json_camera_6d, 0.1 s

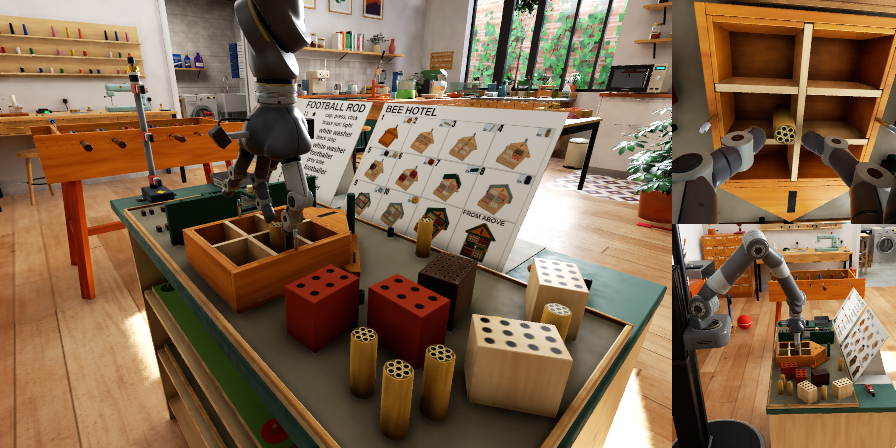R -94 -14 589, -5 91 42, -64 -35 69, 37, tips 0 -31 176, 30 124 158, 0 29 178, -30 124 157. Camera 309, 0 -93 -36
{"arm": {"position": [-0.094, -0.014, 0.589], "rotation": [-0.768, 0.234, -0.596, -0.639, -0.349, 0.686], "gripper": 0.037, "thumb": [0.000, -0.031, 0.176], "index": [0.030, 0.124, 0.158], "middle": [0.000, 0.029, 0.178], "ring": [-0.030, 0.124, 0.157]}}

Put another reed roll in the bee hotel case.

{"arm": {"position": [-0.072, -0.034, 0.585], "rotation": [-0.766, 0.232, -0.600, -0.641, -0.346, 0.685], "gripper": 0.039, "thumb": [0.000, -0.032, 0.176], "index": [0.030, 0.125, 0.157], "middle": [0.000, 0.030, 0.178], "ring": [-0.030, 0.124, 0.158]}}
